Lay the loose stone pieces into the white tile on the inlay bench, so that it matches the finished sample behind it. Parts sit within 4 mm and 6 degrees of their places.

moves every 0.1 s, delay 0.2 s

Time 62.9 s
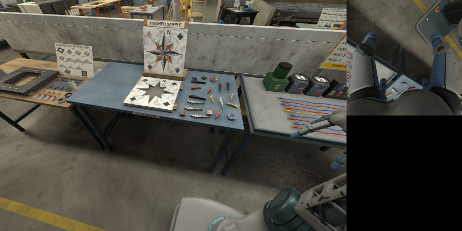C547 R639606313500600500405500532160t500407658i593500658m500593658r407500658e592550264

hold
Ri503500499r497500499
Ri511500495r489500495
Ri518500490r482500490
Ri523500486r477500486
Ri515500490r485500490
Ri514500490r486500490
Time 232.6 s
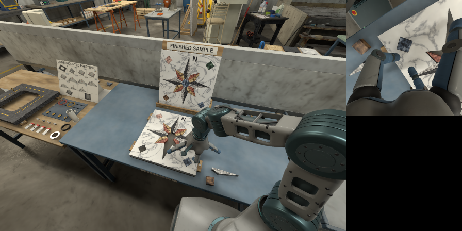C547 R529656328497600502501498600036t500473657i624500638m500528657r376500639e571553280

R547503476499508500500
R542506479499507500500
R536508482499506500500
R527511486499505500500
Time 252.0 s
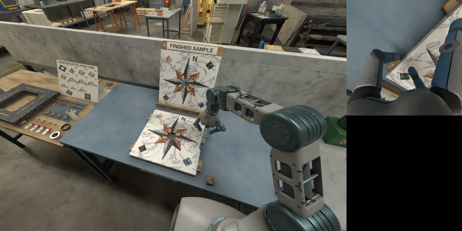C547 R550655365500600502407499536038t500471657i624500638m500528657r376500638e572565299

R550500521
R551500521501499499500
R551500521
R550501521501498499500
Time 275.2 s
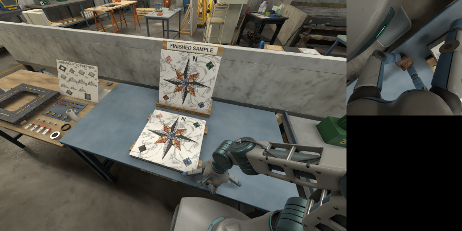C547 R544667301500600500519500598031t500474657i624500639m500524658r377500639e578551263

R499494500i493500505m500485493r507500506
R499490500i493500505r507500505
R498481501500499500500i493500505r507500505
R495474503i493500505
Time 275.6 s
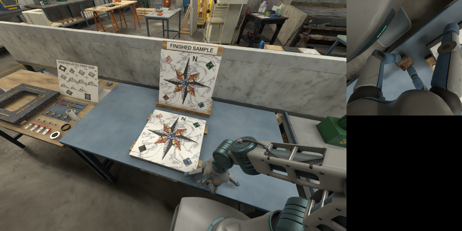C547 R544666301500600500519500598030t500475657i615500646m500524657r385500646e579551263

R481474509500496500500i493500505r507500504
R466479516500492500500i493500504
R455488521500490500500r505500503
R452495523500490500500r506500503
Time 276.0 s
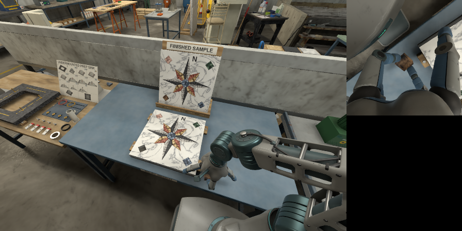C547 R538655304500600501514499599030t500475657i607500651m500524657r392500651e582550261

R451499523500490500500i496500502r506500503
R450500523500489500500
R450500523500489501500i496500502r504500502
R451500523501489501500
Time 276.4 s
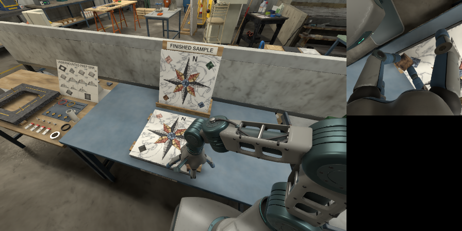C547 R518653314501600500499500600030t500475657i602500654m500524657r399500654e570552274

R452500523501489500500
R451500523501490500500i498500501r502500501
R451500523500490501500
R451500522500489501500
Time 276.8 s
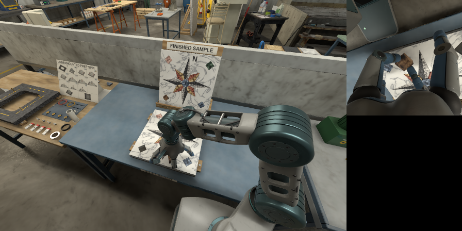C547 R496653324501600500482500598030t500475657i599500655m500524657r402500655e553557288

R452501522501489501500
R453502522501490501500
R458503520501491501500
R464505517501492500500
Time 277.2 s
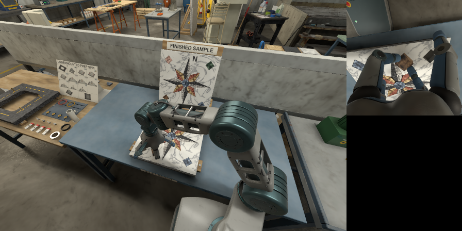C547 R475653334501600500467500594030t500475657i598500656m500524657r403500656e536564299

R472507513501494500500
R479508509500496501500
R488507506500498501500
R495506503501499501500
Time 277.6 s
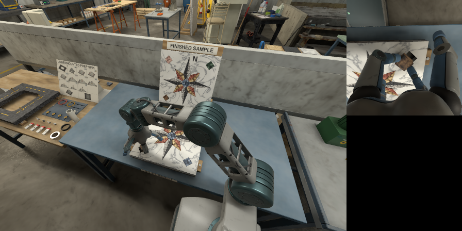C547 R461656341501600500457500590030t500475657i598500656m500524657r403500656e522570307

hold
R501501500
hold
hold
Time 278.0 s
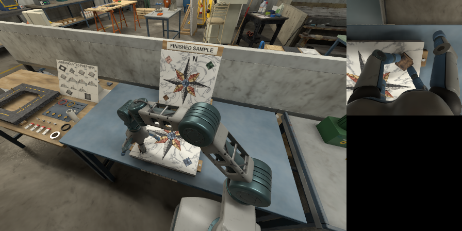C547 R458658343500600501455499589030t500475657i598500656m500524657r403500656e519573309

hold
R500501500
R500502500501499500500
R500503500
R500503500
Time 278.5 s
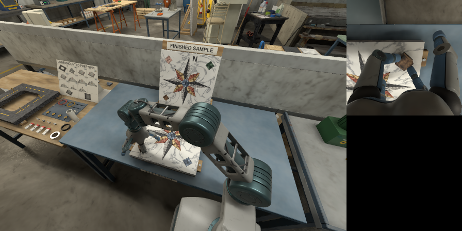C547 R458659343500600501455499589030t500475657i598500656m500524657r403500656e519573308

hold
R500502500
R500502500
R500502500
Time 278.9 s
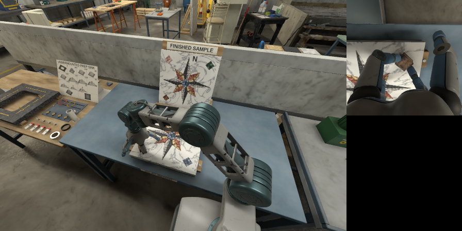C547 R458660343500600501455499589030t500475657i598500656m500524657r403500656e518573308

R500502500
R500502500
hold
hold
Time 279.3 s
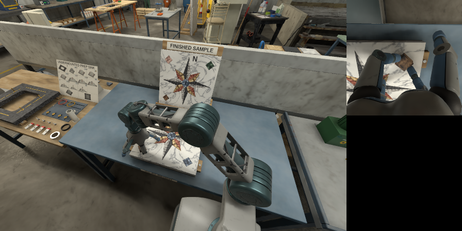C547 R458661343500600501455499589030t500475657i598500656m500524657r403500656e518573308

hold
Rt500505498m500492497
R501499500t500501500m500501500
R501498500t500498500m500502500
R500498500t500496500m500504500
R500495500t500489500i507500496m500511499r492500496
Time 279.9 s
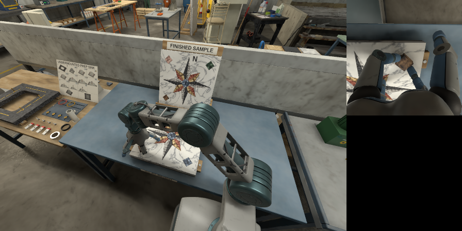C547 R458661343500600502455499589031t500475657i598500656m500525658r403500656e518573308

R500491500t500477500i515500491m500523499r485500491
R500484500t500476501i517500490m500526500r482500489
R499476500i517500489m500519500r486500490
R497467501i513500490r488500491
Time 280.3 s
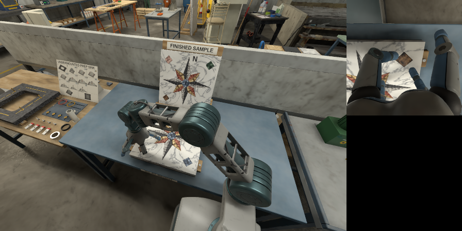C547 R458659343500600501455499589054t500463657i604500653m500536657r397500653e519572308

R493461503r491500492
R485461506i505500495r494500495
R478466509499501500500r496500497
R473480511e473513511
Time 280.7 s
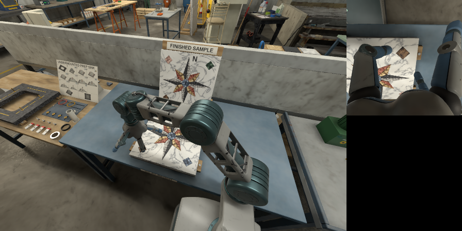C547 R457645344500600502455498589089t500446658i621500641m500554657r380500642e519569308

R472493512r499500499
R475500510
R479501507
R486501505500500500500
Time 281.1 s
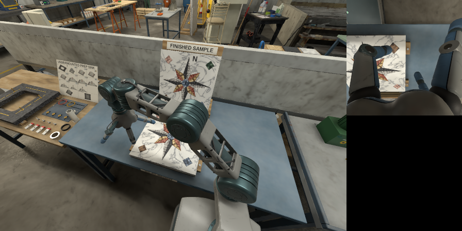C547 R446635348500600500455499589089t500446658i623500639m500554657r376500638e509573312

R492500503
R497500502
hold
hold
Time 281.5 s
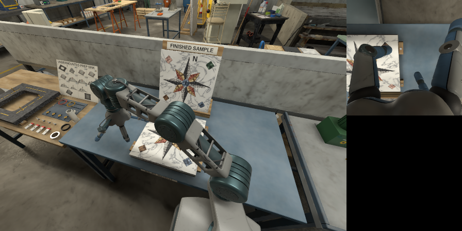C547 R440636351500600500455500589089t500446658i624500639m500554657r376500638e502576314

hold
hold
hold
hold
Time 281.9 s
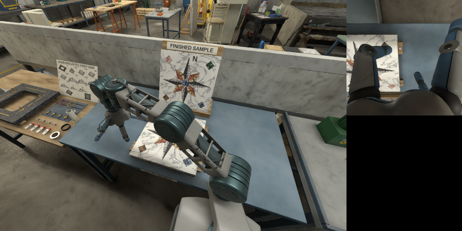C547 R439636351500600500455500589089t500446658i624500639m500554657r376500638e501576314

hold
hold
hold
hold
